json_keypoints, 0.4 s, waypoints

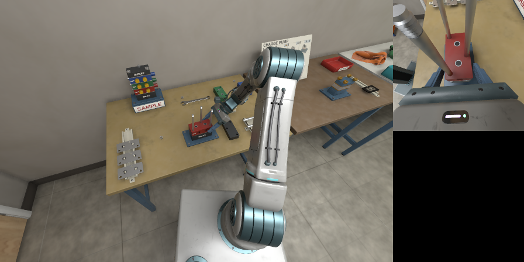R 522 111 80, -26 66 -70, 93 36 -1, 72. Base. Camera -3 152 733, 59 2 -80, 3 -100 0
{"arm": {"points": [553.8, 31.1, 164.3, 479.5, 94.2, 80.5, 565.1, 127.5, 80.0]}, "base": [0.0, 0.0, 0.000]}

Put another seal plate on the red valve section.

{"arm": {"points": [566.4, 0.6, 228.2, 492.1, 64.2, 144.9, 577.7, 97.4, 144.5]}, "base": [0.1, 0.0, 0.000]}
